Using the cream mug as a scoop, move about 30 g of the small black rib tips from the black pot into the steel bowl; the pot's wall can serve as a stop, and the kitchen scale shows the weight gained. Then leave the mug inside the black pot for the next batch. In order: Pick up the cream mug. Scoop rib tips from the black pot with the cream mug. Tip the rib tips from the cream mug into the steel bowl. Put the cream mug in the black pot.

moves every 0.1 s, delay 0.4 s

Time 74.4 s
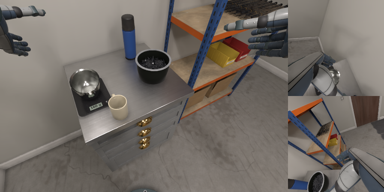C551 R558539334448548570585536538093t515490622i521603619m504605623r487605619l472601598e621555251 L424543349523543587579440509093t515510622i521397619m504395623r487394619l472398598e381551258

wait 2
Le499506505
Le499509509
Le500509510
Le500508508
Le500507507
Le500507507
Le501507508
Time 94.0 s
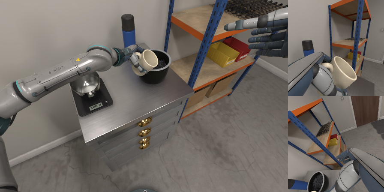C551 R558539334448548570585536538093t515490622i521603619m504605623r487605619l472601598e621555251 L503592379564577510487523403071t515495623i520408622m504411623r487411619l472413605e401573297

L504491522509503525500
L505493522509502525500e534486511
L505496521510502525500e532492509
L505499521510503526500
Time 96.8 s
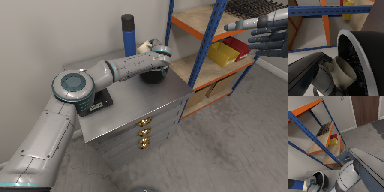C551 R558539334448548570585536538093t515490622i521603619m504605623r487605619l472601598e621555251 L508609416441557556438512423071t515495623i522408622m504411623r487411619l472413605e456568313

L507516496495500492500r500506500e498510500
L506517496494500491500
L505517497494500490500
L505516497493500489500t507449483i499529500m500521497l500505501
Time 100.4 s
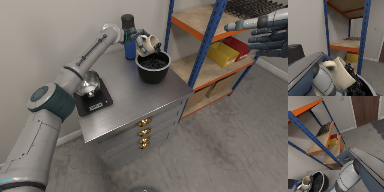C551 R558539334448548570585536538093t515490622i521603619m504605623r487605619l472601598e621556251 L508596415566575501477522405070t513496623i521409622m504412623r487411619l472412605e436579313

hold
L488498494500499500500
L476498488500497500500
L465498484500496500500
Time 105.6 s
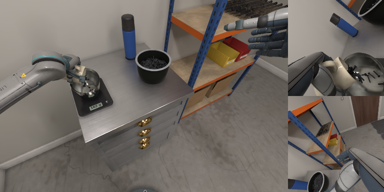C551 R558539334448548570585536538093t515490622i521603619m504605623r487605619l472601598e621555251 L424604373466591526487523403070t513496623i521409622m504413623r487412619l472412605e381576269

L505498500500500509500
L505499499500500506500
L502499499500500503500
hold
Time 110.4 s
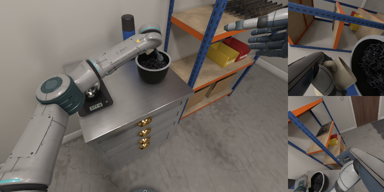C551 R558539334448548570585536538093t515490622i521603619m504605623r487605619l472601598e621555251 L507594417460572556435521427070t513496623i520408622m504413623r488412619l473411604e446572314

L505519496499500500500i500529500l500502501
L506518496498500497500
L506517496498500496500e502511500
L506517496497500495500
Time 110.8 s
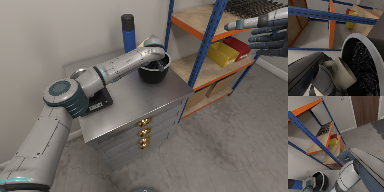C551 R558539334448548570585536538093t515490622i521603619m504605623r487605619l472601598e621555251 L509606416455569557434518427070t513496623i520408622m504413623r488412619l473412605e447575314

L505516496496500494500
L505516496496500492500
L505515496496500491500
L505515496495500490500
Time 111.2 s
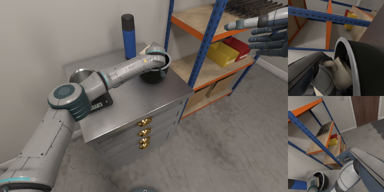C551 R558539334448548570585536538093t515490622i521603619m504605623r487605619l472601598e621555251 L511614414458572555435518426070t513496623i521409623m504413623r488412619l473413605e448579314

L505515497494501490500t506446482m500518497r500506500l500502501
L504514497493501489500
L504513497492500488500
L504512498492500487500e496510498
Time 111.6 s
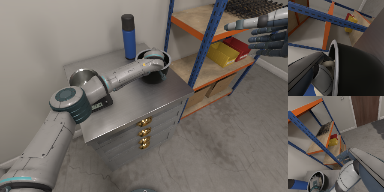C551 R558539334448548570585536538093t515490622i521603619m504605623r487605619l472601598e621555251 L514621413467580550438521425070t513496623i521410623m504413623r488412619l473413605e448583313

L504511498492500486500
L503509499492500486500
L503508499492500486500
L502506499492500486500
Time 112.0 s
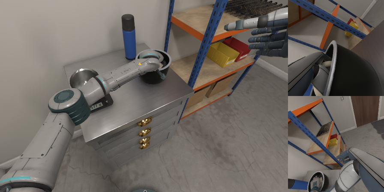C551 R558539334448548570585536538093t515490622i521603619m504605623r487605619l472601598e621555251 L516625412482589542441524423070t511496623i521410622m503413623r487412619l472413605e447584314

L502504499491500486500
L502503499491500485500
L501501500492500485500
L499500501492500485500e497509498
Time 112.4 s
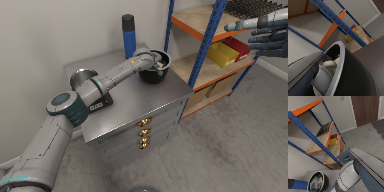C551 R558539334448548570585536538093t515490622i521603619m504605623r487605619l472601598e621556251 L517627411501595532447527420070t510496623i521410623m503413623r487412619l473412605e444587313

L499498501492500485500
L498496501493499486500
L497493502494499487500
L496489502495499489500
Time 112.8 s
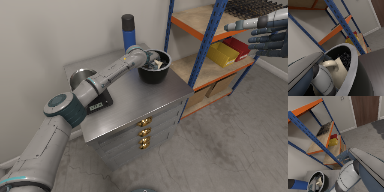C551 R558539334448548570585536538093t515490622i521603619m504605623r487605619l472601598e621555251 L517626411520596521452528417070t510496623i521410623m503413623r487412619l473412605e442588313

L495485503496499491500
L493482504497499491500
L493479503497498491500
L493477503496498490500
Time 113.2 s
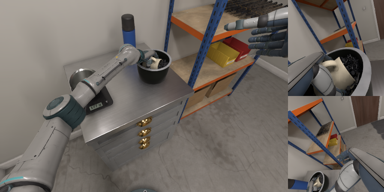C551 R558539334448548570585536538093t515490622i521603619m504605623r487605619l472601598e621555251 L516623411538592512459529414070t512496623i521410623m503413623r487412619l473413605e441590312

L493476503496498488500e498500500
L493476503495498487500e499502499
L493475503494498486500e499499500
L493474503494498485500e497495501
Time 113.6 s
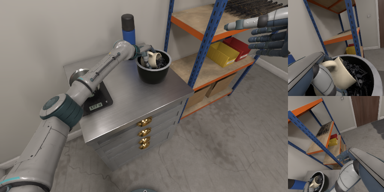C551 R558539334448548570585536538093t515490622i521603619m504605623r487605619l472601598e621555251 L514615413550586509465529411070t514497623i521410623m503414623r487413619l473413605e439589312

L493475502494498485500e495493501
L494478502494498487500e497493501
L496483502495498490500e498495500
L497491501498499495500e498498500
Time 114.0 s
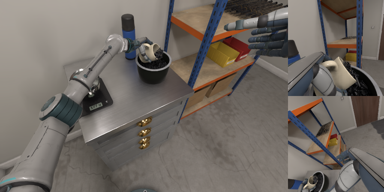C551 R558539334448548570585536538093t515490622i521603619m504605623r487605619l472601598e621555251 L511604414566575504473528408070t514497623i521410623m503414623r487413619l473413605e438589312

Le498498500
hold
hold
hold
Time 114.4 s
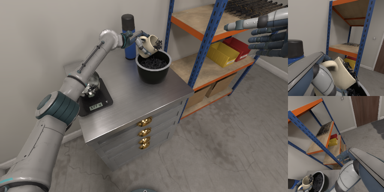C551 R558539334448548570585536538093t515490622i521603619m504605623r487605619l472601598e621555251 L509595415578562500481525405070t513497623i521410623m503414623r487413619l473413605e437586312

hold
hold
hold
hold
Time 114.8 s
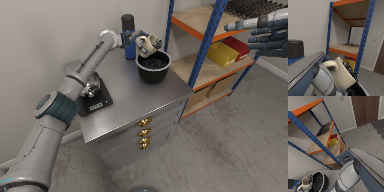C551 R558539334448548570585536538093t515490622i521603619m504605623r487605619l472601598e621555251 L509595415579562500481525405070t513497623i521410623m503414623r487413619l473413605e436586312

hold
hold
hold
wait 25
L489498495500499500500
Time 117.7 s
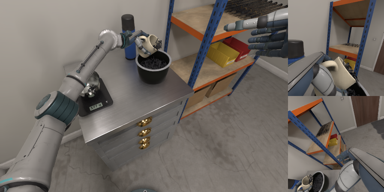C551 R558539334448548570585536538093t515490622i521603619m504605623r487605619l472601598e621556251 L509595415579562500481525405070t513497623i521410623m503414623r487413619l473413605e436586312

L478498489499497501500
L467498485499496501500
L463497482499497501500
L459498481499497502500e459505480
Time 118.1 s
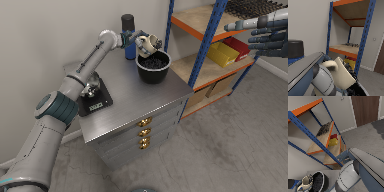C551 R558539334448548570585536538093t515490622i521603619m504605623r487605619l472601598e621556250 L509595415579562500481525405070t513497623i521410623m503414623r487413619l473413605e436586312

L458497480499496502500
L458497480499496502500
L457497480499496501500
L456497479499496501500e467499473
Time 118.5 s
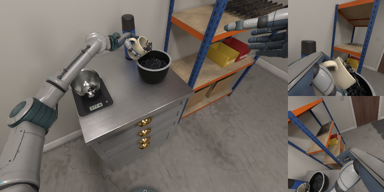C551 R558539334448548570585536539093t515490622i521603619m504605623r487605619l472601598e621556251 L494595408577563504486523404070t513497623i521410623m503414623r487413619l473413605e420588307

L456497479499496502500e470498472
L457497480499496502500e473495472
L457497480499496502500e475494471
L457497480499496502500e478495471
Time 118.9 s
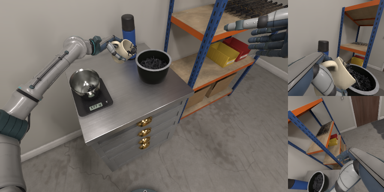C551 R558539334448548570585536539093t515490622i521603619m504605623r487605619l472601598e621555251 L476594400576565509492522403070t513497623i521410623m503414623r487413619l473413605e403587297

L456497480499496502500
L457497480499496502500
L458497480499496501500
L457497480499495501500
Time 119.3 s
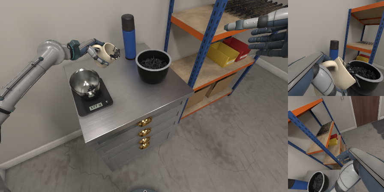C551 R558539334448548570585536539093t515490622i521603619m504605623r487605619l472601598e621555251 L457593391573567513498521402070t513497623i521410623m503414623r487413619l473413605e390586284

L458497481499495502500
L460498481499496504500
L465500483499497506500
L474503487499498509500
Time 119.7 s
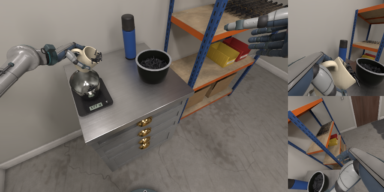C551 R558539334448548570585536539093t515490622i521603619m504605623r487605619l472601598e621555251 L437592383571569517505520402070t513497623i521410623m503414623r487413619l473413605e382582270

L482505491500498513500
L493508495501499518500
L501510497501499522500
L506509499501500524500
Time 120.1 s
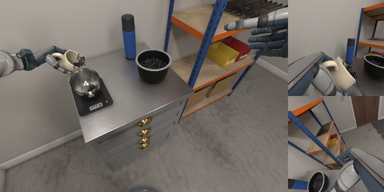C551 R558539334448548570585536539093t515490622i521603619m504605623r487605619l472601598e621555251 L421593376565574521509519402070t513497623i521410623m503414623r487413619l473413605e378577258

L507507500500500523500
L507505500500500522500
L507503499501500520500
L506501499501500516500
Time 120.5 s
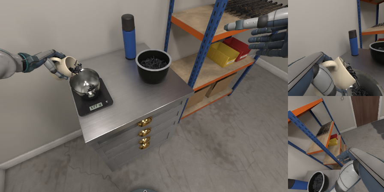C551 R558539334448548570585536538093t515490622i521603619m504605623r487605619l472601598e621555251 L418597374541588523505523403070t514497623i521410623m503414623r487413619l473414605e377575255

L505500499501500513500
L503499500
L501499500500500503500
hold
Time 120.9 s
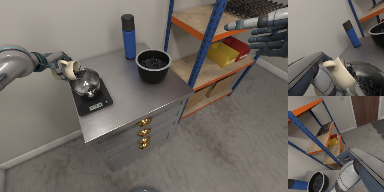C551 R558539334448548570585536538093t515490622i521603619m504605623r487605619l472601598e621555251 L419600374511596524498524403070t514497623i521410623m503414623r487413619l473414605e378576259

hold
hold
hold
L501499499
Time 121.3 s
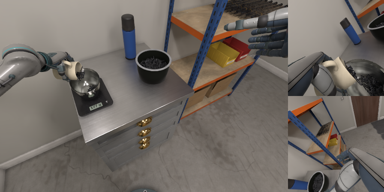C551 R558539334448548570585536538093t515490622i521603619m504605623r487605619l472601598e621555251 L420600374502597524495524403070t514497623i521410623m503414623r487413619l473414605e378576261

hold
hold
hold
L505503499500500509500
L510507499500500518500
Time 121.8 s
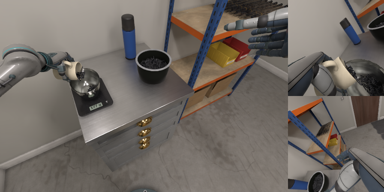C551 R558539334448548570585536538093t515490622i521603619m504605623r487605619l472601598e621555251 L420601374502597524495524403070t514497623i521410623m503414623r487413619l473414605e378576261

L511506500501500519500
L508503500501501514500
L500500499500501501500
L494498499499500489500
L492496499499500488500
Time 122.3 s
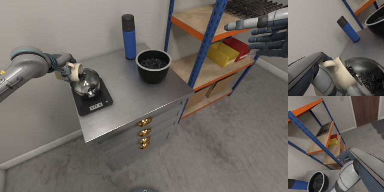C551 R558539334448548570585536538093t515490622i521603619m504605623r487605619l472601598e621555251 L422602373490596524492524403070t514497623i521410623m503414623r487413620l473414605e379577264

L496496500500500493500
Lt503446482i499529499m501518497r500506500l500502501
hold
hold
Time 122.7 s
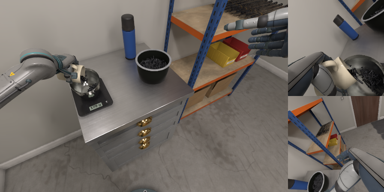C551 R558539334448548570585536538093t515490622i521603619m504605623r487605619l472601598e621555251 L422603373486596525491524403070t514497623i521410623m503414623r487413620l473414605e379577265

hold
hold
hold
hold
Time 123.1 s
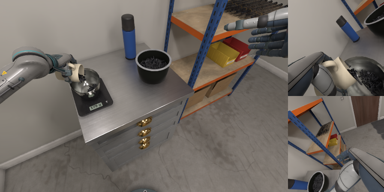C551 R558539334448548570585536538093t515490622i521603619m504605623r487605619l472601598e621555251 L421603373492597525492524403069t514497623i521411623m503414623r487413620l473414605e379577263

L505501499500500509500
L510503499501500518500e506508515
L511503499501500519500
L508503499501500514500
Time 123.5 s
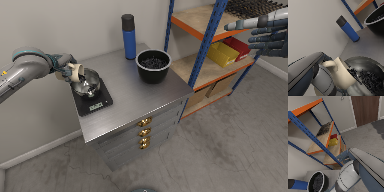C551 R558539334448548570585536538093t515490622i521603619m504605623r487605619l472601598e621555251 L421603374492597525492524403069t514497623i521411623m503414623r487413620l473414605e379577263

L500499500500500501500
L493497500499500489500
L491495500499500487500t505445481l500502501
L494494499500500489500
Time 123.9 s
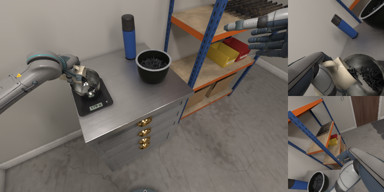C551 R558539334448548570585536538093t515490622i521603619m504605623r487605619l472601598e621555251 L424604373473593526488523403069t514497623i521411623m503414623r487413620l473414605e381579268

L498496500500500494500
L500498500
hold
hold
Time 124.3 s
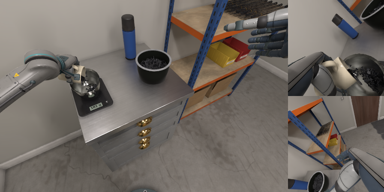C551 R558539334448548570585536538093t515490622i521603619m504605623r487605619l472601598e621556251 L423604373481595525490523403069t514497623i521411623m503414623r487413620l473414605e380578266

hold
hold
hold
hold
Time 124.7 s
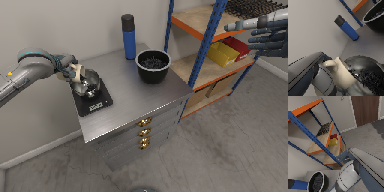C551 R558539334448548570585536538093t515490622i521603619m504605623r487605619l472601598e621556251 L422603373486596525491524403069t516497624i520410622m503414623r487414620l472415606e379578265

hold
hold
hold
hold
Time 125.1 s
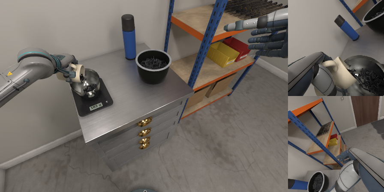C551 R558539334448548570585536538093t515490622i521603619m504605623r487605619l472601598e621556251 L422603373486596525491524403069t516497624i520410622m503414623r487414620l472415606e380578265

hold
hold
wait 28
L506503499500500510500
L511505499501500519500
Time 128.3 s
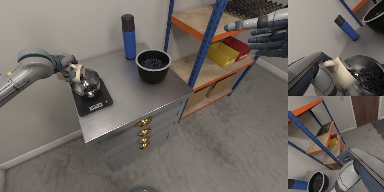C551 R558539334448548570585536538093t515490622i521603619m504605623r487605619l472601598e621556251 L422603373486596525491524403069t516497624i520410622m503414623r487414620l472415606e380578265

L512502500501500519500
L508498500501500513500
L501498499500500501500
L493498499499500489500
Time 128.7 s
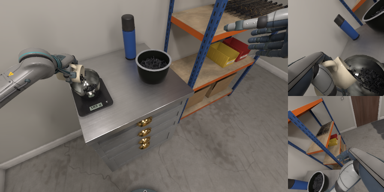C551 R558539334448548570585536538093t515490622i521603619m504605623r487605619l472601598e621556251 L422604373481595525490523403069t516496624i520410622m503414623r487414620l472415606e380578266

L489496500499500482500
L490494500499500482500
L495495500500500489500
Lt502446481r501506500l500502501
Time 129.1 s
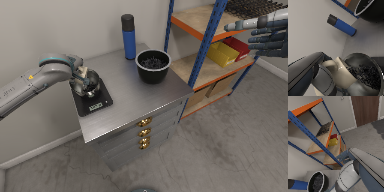C551 R558539334448548570585536538093t515490622i521603619m504605623r487605619l472601598e621555250 L425604373464590526486522404069t516496624i520410622m503414623r487414620l472415606e382580270

hold
hold
hold
hold
